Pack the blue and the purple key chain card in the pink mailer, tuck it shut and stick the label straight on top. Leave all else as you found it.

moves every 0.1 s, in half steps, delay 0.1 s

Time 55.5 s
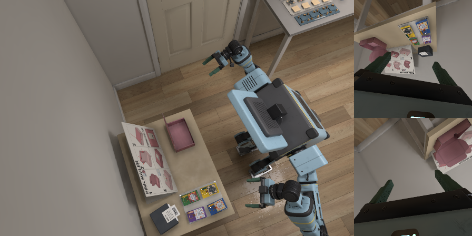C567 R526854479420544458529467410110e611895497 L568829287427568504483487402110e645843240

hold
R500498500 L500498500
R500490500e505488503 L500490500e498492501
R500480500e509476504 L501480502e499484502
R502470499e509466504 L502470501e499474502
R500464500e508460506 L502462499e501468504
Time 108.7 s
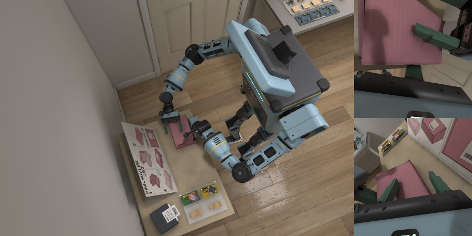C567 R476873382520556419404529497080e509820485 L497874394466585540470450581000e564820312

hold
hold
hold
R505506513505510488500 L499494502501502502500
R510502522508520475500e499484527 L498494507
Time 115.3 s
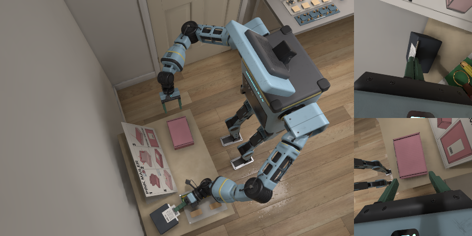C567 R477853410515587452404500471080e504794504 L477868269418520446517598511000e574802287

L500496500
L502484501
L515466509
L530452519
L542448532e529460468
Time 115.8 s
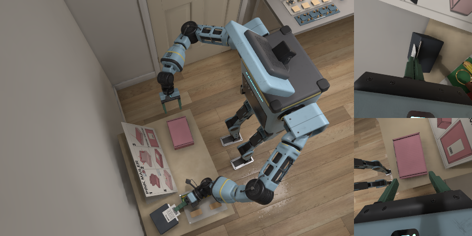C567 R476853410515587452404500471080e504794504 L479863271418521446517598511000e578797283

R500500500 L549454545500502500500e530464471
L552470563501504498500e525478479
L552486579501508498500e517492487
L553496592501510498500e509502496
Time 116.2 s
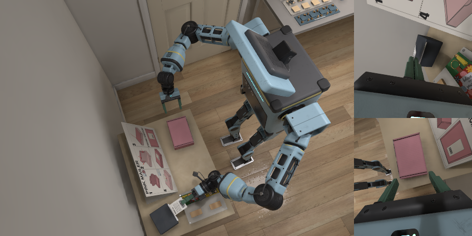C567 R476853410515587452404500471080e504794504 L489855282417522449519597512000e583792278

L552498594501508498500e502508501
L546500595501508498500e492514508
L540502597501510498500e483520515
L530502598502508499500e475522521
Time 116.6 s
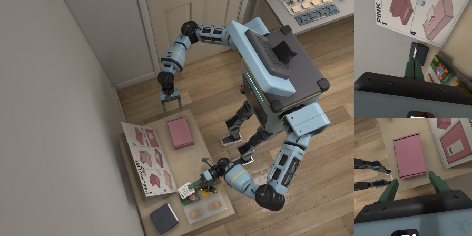C567 R477853410515587452404500471080e504794504 L499855303414525455522597511000e582794280

L520502600502508499500e465526532
L510504601501508498500e457528540
L504506602501508498500e452532546
L496506604499506498500e448534555
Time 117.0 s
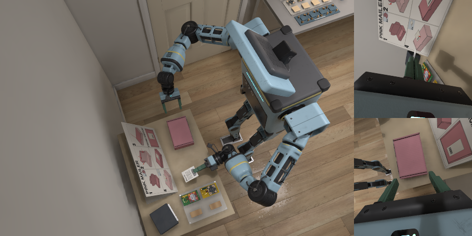C567 R476853410515587452404500471080e504794504 L503855324412526460524596511000e573800287

L490506604499506498500e448534563
L482504604502506499500e450530569
L480508605501506498500e453530572
L476508604501506498500e456528578
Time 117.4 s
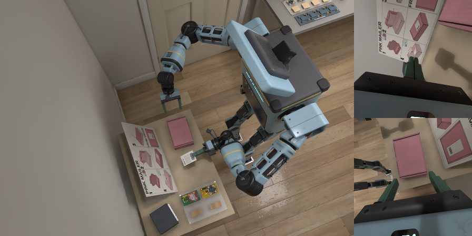C567 R476853410515587452404500471080e504794504 L500857347411528465526596510000e562807302

L476508606501506498500e459526581
L476506606499506498500e464524584
L477508607499506498500e469524587
L476506606502506499500e475520587
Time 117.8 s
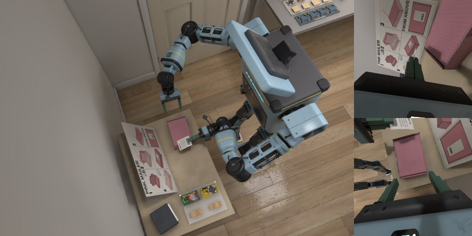C567 R476853410515587452404500471080e504794504 L494859370410529468528596509000e554812320

L478508603501506498500e481516584
L482504588501506498500e486512574
L487504568e491508558
L491502537
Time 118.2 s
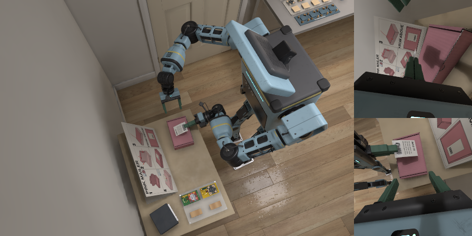C567 R476853410515587452404500471080e504794504 L490860390409531472529595509000e551815336

L497500511500502500500
L500500500
hold
hold
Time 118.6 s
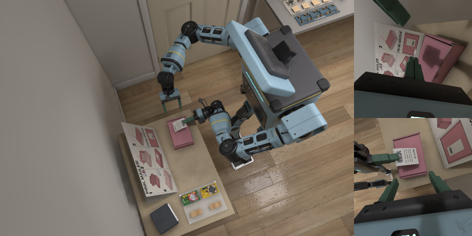C567 R476853410515587452404500471080e504794504 L489860393409531473529595509000e550815337

hold
R501516479500500500460 L499516502500502500500
R502534454500500500460 L496532507
R504552431500502500460 L494544510500504500500
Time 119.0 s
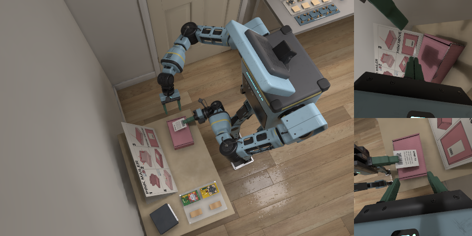C567 R477857406515587452404500471058e503796500 L488863394409531473530595509000e551817338

R504558420500502500460 L494544510500504500500
R505564424500502500460 L498536507
R504562437500502500471 L501522502500502500500
R502556462 L500510500
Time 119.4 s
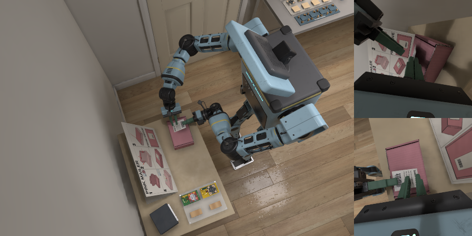C567 R478869390514587452404500472000e501804485 L488871395408531475530595508000e553821341

R500550485
R499534498
R501520502
R501514502 L502500501
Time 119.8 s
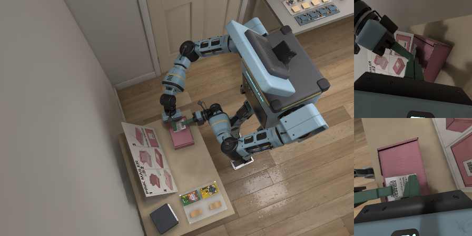C567 R478876388514586452404500472000e502808482 L487871395408531475530595508000e553821341

L502500501500500500512
L502496501
L500492500
hold
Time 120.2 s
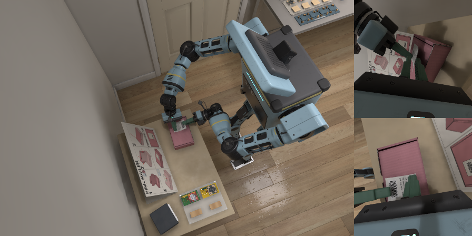C567 R478876388514586451404500472000e502808482 L488871395408531475530595508012e553821341

L499496498
L511494503
R501510504 L524488504e497496497
R501500504 L537484501501500498500e497494488
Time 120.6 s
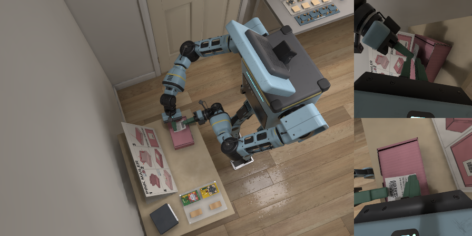C567 R478876388514586451404500472000e502808482 L491869396408531475530595508012e553820340

R505488505 L542478487
R527486509e499486521 L537474459502500493500
R547492513e502488531 L527472429503500489540
R536512509 L522472411503498487540
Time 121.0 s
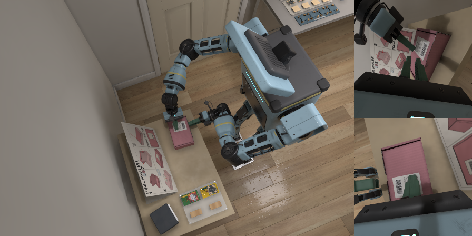C567 R483874390514587452404500472000e502806486 L499864388410536476535593510016e553817329

R511526503 L524474409502498485540
R498520499 L522472410504500484540e520456404
R500510500 L522472410505500486500e525450407
R500498500 L522474410505500486500e534452408
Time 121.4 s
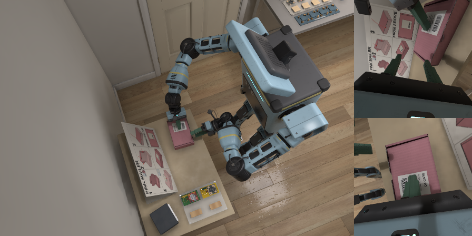C567 R485876390514586452404500472000e502807486 L504858369414546477544589512071e558808308

R504486501 L520474412503500487500e541452413
R526484505 L518474427503498487500
R545492513 L516480444502498491500
R536516511 L510492468501500496500
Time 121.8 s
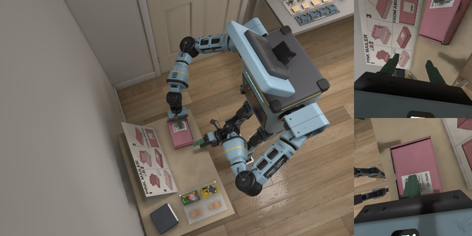C567 R490874392514587452404500472000e503806489 L509852353418554478552584515071e567799293

R511528503
R498522499
R499514502
hold
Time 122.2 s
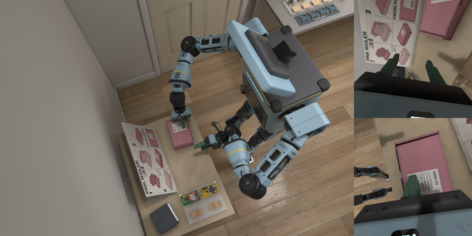C567 R491876392514586451404500472000e504808490 L509852351419554479552584515071e568799291

hold
R499514502
hold
hold
L496498499
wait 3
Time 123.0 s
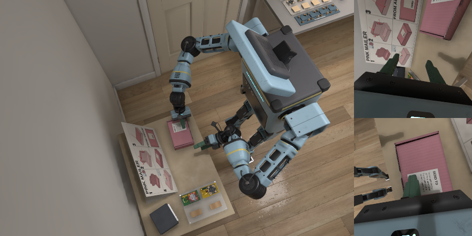C567 R491876392514586451404500472000e504808490 L509852351419554479552584515071e568798291

R499496502
R497476505502500501540
R491450515501500502540
R487436530500500500540
R478438549500500500540
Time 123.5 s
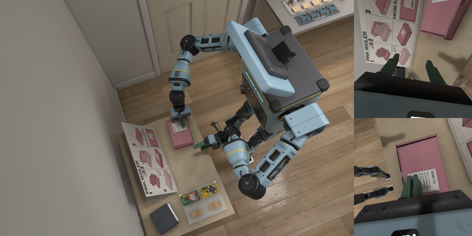C567 R490870394513587452404499472019e503803494 L509852351419554479552584515071e568798291

R469442564500500500540e506458554
R467444573500500500530e511458557
R469446572e516462554
R473454561
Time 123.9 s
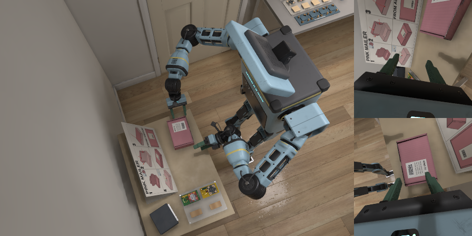C567 R484857408513587452404499473070e505795506 L509852351419554479552584515071e568798291

R479464547
R490482525 L500504500
R496494507
hold
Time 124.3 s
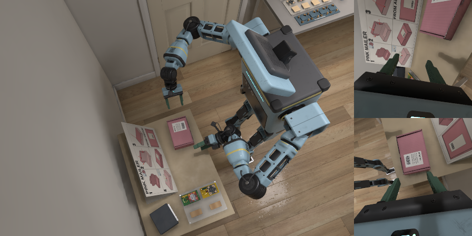C567 R480850416513587452404500472070e507792511 L509852351419554479552584515071e568798291

hold
hold
hold
hold
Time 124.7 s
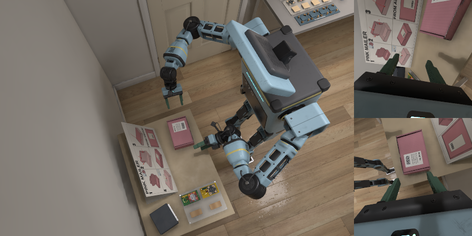C567 R480850416513587452404500472070e507792510 L509852351419554479552584515071e568798291

hold
hold
hold
hold
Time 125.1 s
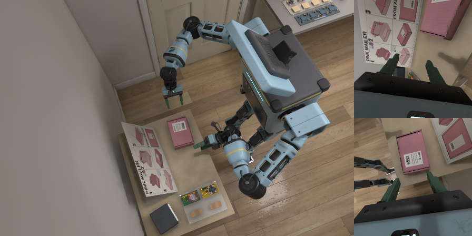C567 R480850416513587452404500472070e507792510 L509852351419554479552584515071e568798291

done
